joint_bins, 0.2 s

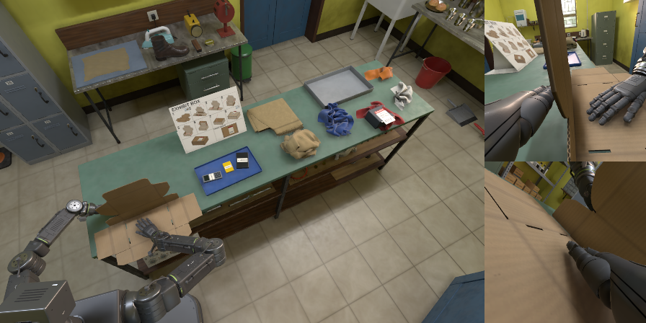R joints 43 53 -85 110 0 -26 66, 461 -105 785, 22 23 -95, 77 55 31, 25, tips 47 87 62, 23 120 82, 4 129 85, -15 122 82, -34 103 72. L joints 68 21 -84 50 134 -62 -43, 560 26 874, -47 -38 -80, -49 86 -12, 25, tips 47 -87 62, 23 -121 81, 3 -128 86, -15 -121 82, -33 -101 74. Torso joints 727. Base. Camera -70 -502 2177, 51 -12 -85, -25 -97 -1

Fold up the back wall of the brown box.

128 128 128 128 128 128 128 31 128 128 128 128 128 128 128 128 128 128 128 128 128 128 128 125 118 135 102 118 129 81 78 128 128 128 128 128 128 128 128 128 128 128 128 128 128 128 128 128 128 128
